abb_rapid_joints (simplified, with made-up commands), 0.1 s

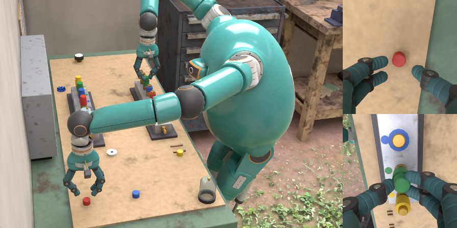R joints 134 61 -110 130 109 -62 75, 342 -116 120, 1 -1 -100, 99 17 0, 12, tips 0 -15 145, 12 15 145, -12 14 146. L joints 92 75 -87 55 -74 80 8, 555 516 61, 0 -1 -100, 98 18 0, 31, tips 0 25 145, 12 -23 146, -12 -24 146. Torso joints 457. Base. Camera 444 1580 973, -11 -85 -52, -99 10 5
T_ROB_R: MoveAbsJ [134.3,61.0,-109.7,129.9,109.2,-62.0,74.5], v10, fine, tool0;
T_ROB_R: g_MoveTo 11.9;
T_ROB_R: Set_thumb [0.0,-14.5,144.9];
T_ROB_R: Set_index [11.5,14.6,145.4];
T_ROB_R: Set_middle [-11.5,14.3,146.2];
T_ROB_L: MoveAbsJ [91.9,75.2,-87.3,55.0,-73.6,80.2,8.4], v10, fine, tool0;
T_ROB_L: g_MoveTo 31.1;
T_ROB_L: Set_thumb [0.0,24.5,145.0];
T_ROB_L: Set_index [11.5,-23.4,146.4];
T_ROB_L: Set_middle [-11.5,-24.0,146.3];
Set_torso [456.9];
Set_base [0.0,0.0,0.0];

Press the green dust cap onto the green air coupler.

T_ROB_R: MoveAbsJ [133.4,60.4,-110.2,129.9,107.9,-61.2,75.1], v40, fine, tool0;
T_ROB_R: g_MoveTo 0.0;
T_ROB_R: Set_thumb [0.0,15.5,126.9];
T_ROB_R: Set_index [11.5,-8.4,134.4];
T_ROB_R: Set_middle [-11.5,-10.7,134.2];
T_ROB_L: MoveAbsJ [91.9,75.0,-87.3,54.6,-73.6,80.3,8.2], v20, fine, tool0;
T_ROB_L: g_MoveTo 31.5;
T_ROB_L: Set_thumb [0.0,25.3,145.5];
T_ROB_L: Set_index [11.5,-23.3,146.4];
T_ROB_L: Set_middle [-11.5,-23.7,146.5];
